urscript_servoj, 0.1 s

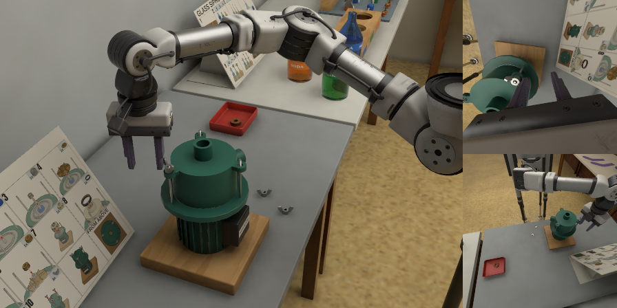R joints 20 111 -88 80 -70 95 -49, 769 217 265, 1 0 -100, 94 35 1, 44. Torso joints 592. Base. Camera 296 898 845, 33 -75 -57, -92 -39 -1
servoj([0.3471, 1.9346, -1.5332, 1.3967, -1.2233, 1.6635, -0.8580])
rq_move(154)
set_torso([0.592])
set_base([0.000, 0.000, 0.0000])

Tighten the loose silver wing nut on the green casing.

servoj([0.3995, 1.9363, -1.5207, 1.4349, -1.2216, 1.6625, -0.8724])
rq_move(153)
set_base([0.000, 0.000, -0.0002])
